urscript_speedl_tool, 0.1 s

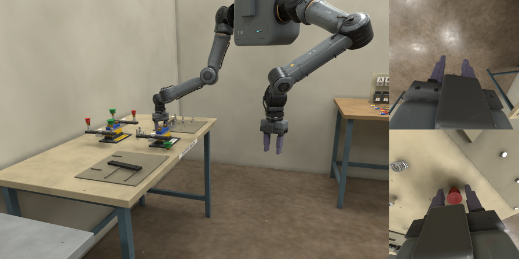R -227 526 1795, 1 100 -1, 83 0 55, 52. L 301 407 1089, 0 100 0, -77 0 64, 41. Base. Camera 544, -1 28 96, 100 3 0

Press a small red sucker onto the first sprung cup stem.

speedl(in_tool([0.000, 0.000, 0.000, 0.00, 0.00, 0.00]), a=5) # right
rq_move(202) # right
speedl(in_tool([0.000, 0.000, 0.000, 0.00, 0.00, 0.00]), a=5) # left
rq_move(143) # left
set_base([0.000, 0.000, 0.00])
